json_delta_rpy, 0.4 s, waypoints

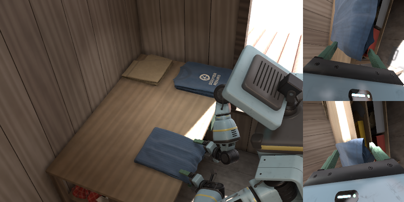R 457 -103 3, 84 -33 -43, -45 0 -89, 94. L 454 109 4, 84 -34 -42, -44 0 -90, 94. Base. Camera 95 997 1402, 37 -64 -67, -90 -43 -8

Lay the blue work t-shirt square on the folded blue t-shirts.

{"right": {"position": {"x": 3.0, "y": -1.0, "z": 1.0}}, "left": {"position": {"x": 4.0, "y": 0.0, "z": 1.0}, "rotation": {"roll": 0.0, "pitch": -0.1, "yaw": 0.0}}, "base": {"forward": 0.1, "left": 0.0, "turn_left": 0.0}}
